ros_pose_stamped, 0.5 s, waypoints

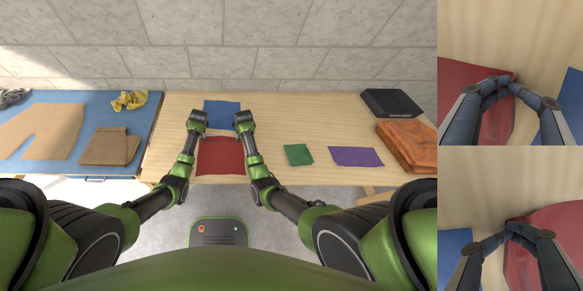R 629 -121 14, -12 0 -99, -99 3 12, 0, tips 0 -3 141, 12 3 143, -12 7 145. L 635 99 14, -11 0 -99, 99 4 -11, 0, tips 0 6 141, 12 -7 144, -12 -7 144. Base. Head 0 58. Camera 103 0 771, 53 0 -85, 0 -100 0
right_pose: {position: {x: 0.6288, y: -0.1207, z: 0.0143}, orientation: {x: 0.694, y: -0.717, z: -0.044, w: 0.043}}
right_gripper: {position: 0.0000}
right_thumb: {thumb_x: 0.0000, thumb_y: -0.0035, thumb_z: 0.1411}
right_index: {index_x: 0.0115, index_y: 0.0027, index_z: 0.1432}
right_middle: {middle_x: -0.0115, middle_y: 0.0065, middle_z: 0.1445}
left_pose: {position: {x: 0.6346, y: 0.0988, z: 0.0138}, orientation: {x: -0.692, y: -0.720, z: 0.040, w: 0.041}}
left_gripper: {position: 0.0000}
left_thumb: {thumb_x: 0.0000, thumb_y: 0.0059, thumb_z: 0.1413}
left_index: {index_x: 0.0115, index_y: -0.0069, index_z: 0.1437}
left_middle: {middle_x: -0.0115, middle_y: -0.0065, middle_z: 0.1438}
base: {forward: 0.0000, left: 0.0000, turn_left: 0.000}
head: {pan: 0.000, tilt: 1.011}

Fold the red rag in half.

right_pose: {position: {x: 0.6218, y: -0.1208, z: 0.0259}, orientation: {x: 0.695, y: -0.718, z: -0.029, w: 0.028}}
right_thumb: {thumb_x: 0.0000, thumb_y: 0.0102, thumb_z: 0.1334}
right_index: {index_x: 0.0115, index_y: -0.0081, index_z: 0.1379}
right_middle: {middle_x: -0.0115, middle_y: -0.0085, middle_z: 0.1375}
left_pose: {position: {x: 0.6250, y: 0.0991, z: 0.0243}, orientation: {x: -0.692, y: -0.721, z: 0.028, w: 0.029}}
left_gripper: {position: 0.0001}
left_thumb: {thumb_x: 0.0000, thumb_y: -0.0091, thumb_z: 0.1333}
left_index: {index_x: 0.0115, index_y: 0.0060, index_z: 0.1378}
left_middle: {middle_x: -0.0115, middle_y: 0.0060, middle_z: 0.1379}
